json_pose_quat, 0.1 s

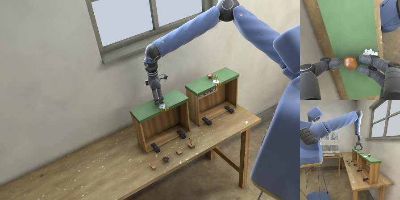R 846 67 298, 0 0 -100, -86 51 0, 44, tips 0 -34 158, 15 32 160, -15 32 160. Base. Camera -236 947 1268, 65 -50 -57, -68 -72 -15
{"arm": {"position": [0.846, 0.067, 0.298], "rotation": [0.002, 0.497, -0.867, 0.000], "gripper": 0.044, "thumb": [0.000, -0.034, 0.158], "index": [0.015, 0.032, 0.160], "middle": [-0.015, 0.032, 0.160]}, "base": [0.000, 0.000, 0.000]}

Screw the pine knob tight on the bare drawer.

{"arm": {"position": [0.845, 0.067, 0.299], "rotation": [0.002, 0.683, -0.730, 0.000], "index": [0.015, 0.033, 0.160]}}
